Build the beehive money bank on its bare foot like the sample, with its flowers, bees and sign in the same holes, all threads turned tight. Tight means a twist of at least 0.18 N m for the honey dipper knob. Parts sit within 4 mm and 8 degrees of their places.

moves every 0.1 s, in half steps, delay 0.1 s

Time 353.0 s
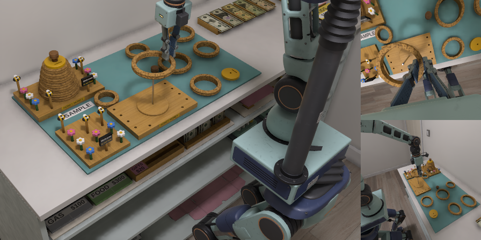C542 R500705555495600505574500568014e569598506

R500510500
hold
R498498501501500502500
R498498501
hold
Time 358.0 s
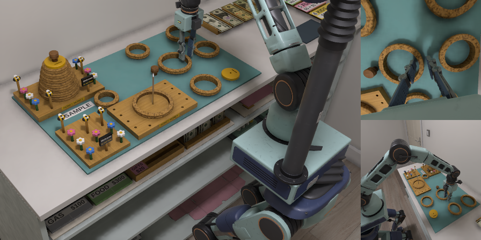C542 R517747621500600500574500568031e554631555

hold
hold
R500500500499500498469
hold
hold
hold
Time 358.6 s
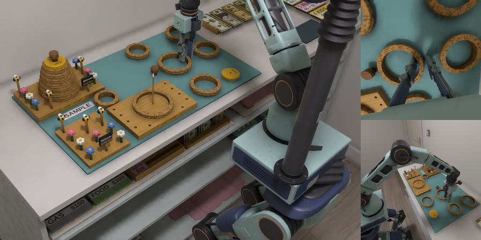C542 R517748621500600500574500568019e554632556

hold
hold
hold
hold
R500480500
R500456500
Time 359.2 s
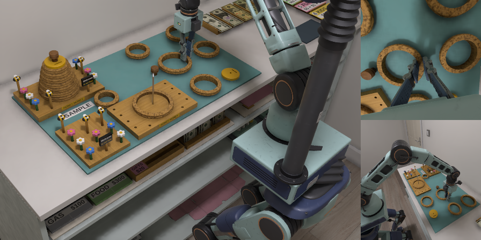C542 R517747621501600500574500568014e554631555

R498428496
R498412490
R490418465498500501500
R483430438
R479446420
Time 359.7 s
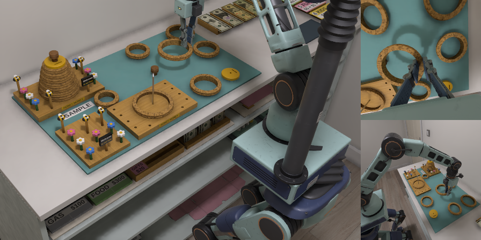C542 R516728615500600500574500568014e557619545

R476454412
R476458412
R474458411
R474458411
R475458409
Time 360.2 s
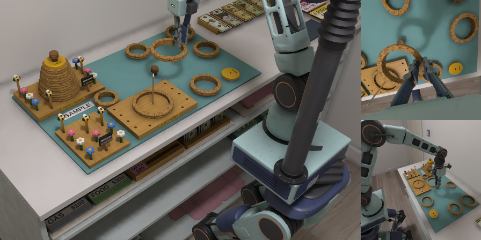C542 R509715592500600500574500568014e560607528

R475458411
R474458411
R474460413
R476462412
R477476414
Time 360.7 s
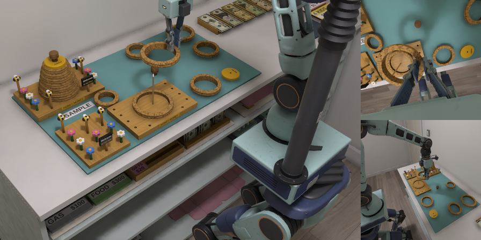C542 R503704567500600501574500568014e565600513

R478496422
R485520454
R494532481
R499522498
R501508502
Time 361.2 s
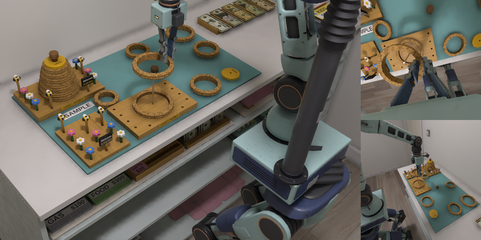C542 R499706553500600500573500568014e566600510

hold
hold
R500520500
R500544500
R501572502
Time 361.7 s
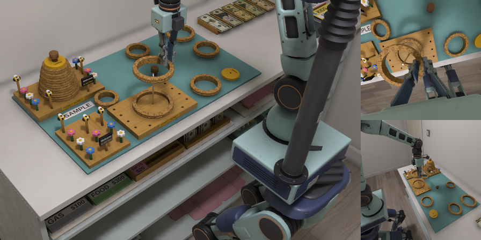C542 R499711554500600500574500568014e564600511

R501590502
R500596500
R500586500
R500572500
R498552501
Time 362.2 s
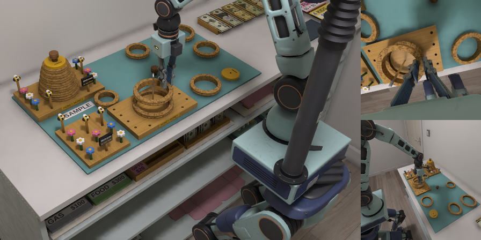C542 R499734554500600500573500568014e554606519

R499536498
R502520499
R500508500
R500502500
hold
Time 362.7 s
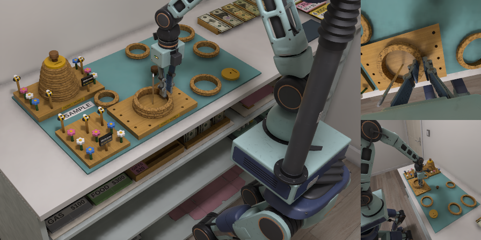C542 R499740554500600500573500568014e552608521

hold
R500500500500500500512
hold
hold
hold
R500490500
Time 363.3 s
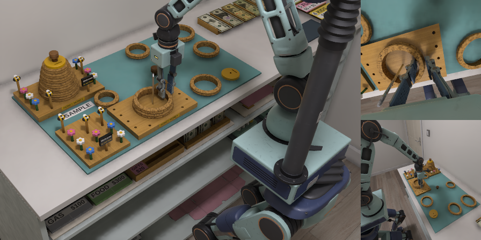C542 R499740554500600500573500568026e552608521

R500470500
R500444500
R500418500
R500402500
R501398502
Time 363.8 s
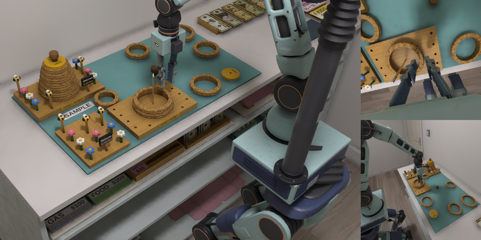C542 R499723554500600500574500568026e560603515

R501402513
R503410533
R506434560501500502540
R510472585504500505540
R512508597507500506540
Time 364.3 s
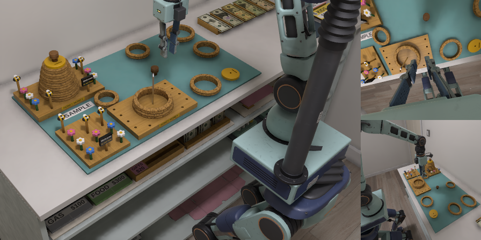C542 R500703565498600502573501568033e565601513

R513526603509500507540
R512534601509500507540
R511536598507500506540
R513540599507500506540
R512538597507500506540
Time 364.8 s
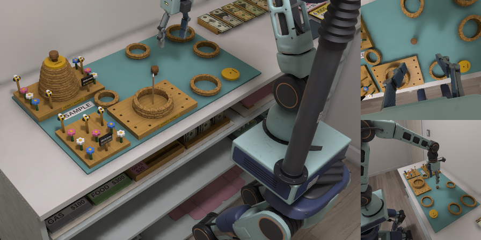C542 R503712593492599507573501568101e561607526

R512536597509502505537
R510536596509502505500
R511538598507500506500
R513538599508500508500
R513538599509500507500
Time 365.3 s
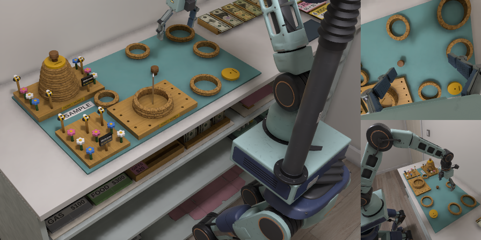C542 R506722619487598513574501568138e558617543

R512536595509500505500
R510536596507500506500
R511536598508500508500
R511536598509500507500
R510536596509500505500
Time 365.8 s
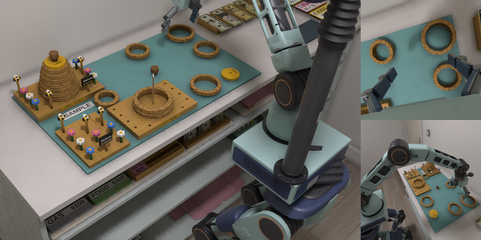C542 R510732646482597519573501568138e559633559

R509536594507500506500
R508536592507502506500
R508534577507502506500
R502534547506500504500
R500526522
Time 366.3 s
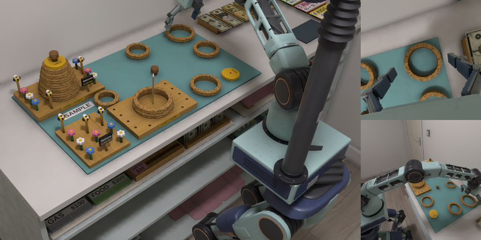C542 R512742667478595523574501568138e560656572

hold
hold
R500498500
hold
R498508496
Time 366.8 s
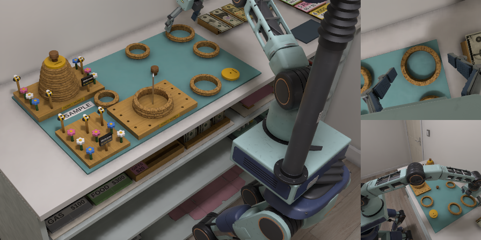C542 R512743668478595524574500568138e560656572

R496520491
R495530489
R500534494
R501528497
hold
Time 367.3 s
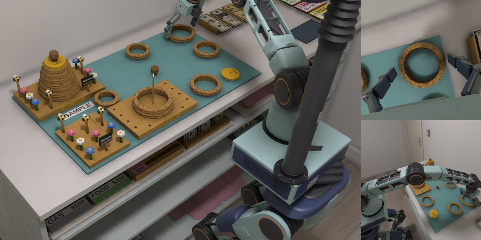C542 R511750666478595524574500568138e559657572

hold
R500498500500500500474
hold
hold
hold
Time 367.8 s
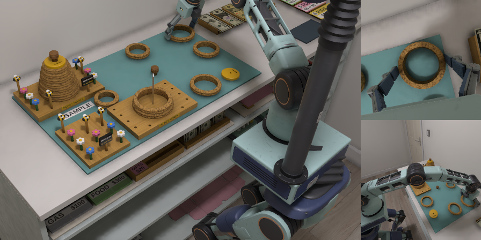C542 R511750666478595524574500568123e559657572

hold
hold
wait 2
R500480500
R498456494
R494442470
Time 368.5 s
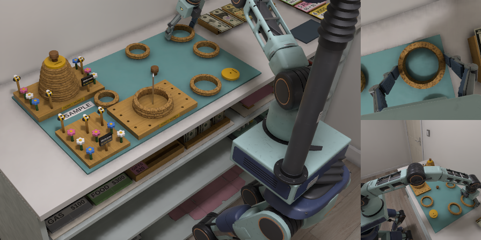C542 R511747666478594524574500568123e559654571

R487444438
R483450414
R482462401
R480468396
R481470397
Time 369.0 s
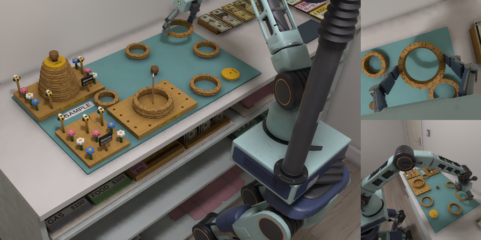C542 R507734646478594525574500568123e559629556

R481470397
R479470398
R478468396
R480468396
R480468396
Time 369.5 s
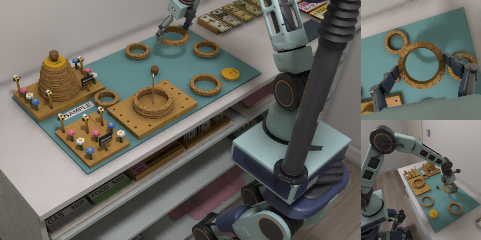C542 R502726618478594525574500568123e560612537

R479468398
R478468396
R480470400
R478470396
R478468396
